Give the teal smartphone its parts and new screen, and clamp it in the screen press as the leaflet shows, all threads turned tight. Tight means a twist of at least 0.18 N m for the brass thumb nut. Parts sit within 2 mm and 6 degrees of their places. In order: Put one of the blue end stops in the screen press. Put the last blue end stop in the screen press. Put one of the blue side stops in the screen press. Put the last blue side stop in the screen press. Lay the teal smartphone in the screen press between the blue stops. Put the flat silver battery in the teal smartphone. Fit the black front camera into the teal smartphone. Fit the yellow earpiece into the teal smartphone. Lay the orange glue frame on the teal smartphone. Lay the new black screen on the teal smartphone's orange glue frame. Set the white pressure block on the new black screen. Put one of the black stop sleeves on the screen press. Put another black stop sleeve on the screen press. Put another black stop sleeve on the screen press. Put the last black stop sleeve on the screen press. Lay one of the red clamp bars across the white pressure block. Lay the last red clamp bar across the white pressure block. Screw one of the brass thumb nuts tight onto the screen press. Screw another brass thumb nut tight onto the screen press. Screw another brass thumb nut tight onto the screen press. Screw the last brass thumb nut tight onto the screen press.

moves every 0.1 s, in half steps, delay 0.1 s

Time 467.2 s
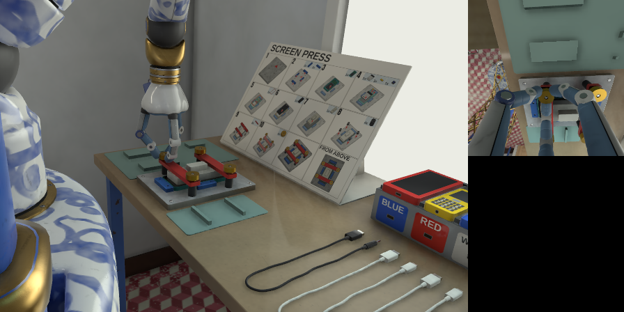C521 R469578452500600501600500496017t500485645i515506645m484510645e483461392

R499498498500542500500t500524485
R499498498500536500500i464492475m530474473
R502498499500532500500
R499498498500528500500t500523486i463494476m528471473
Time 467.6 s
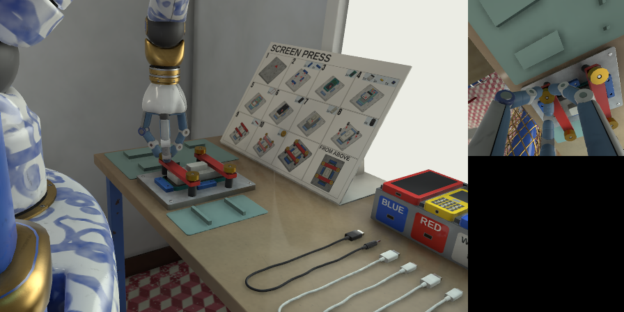C521 R469578452500600501592500461017t500486644i516504645m487513645e482460393

R499498498500526500500
R499498498500526500500i463496476m527470474
R499498498500524500500
R499498498500518500500i462497476m526470474
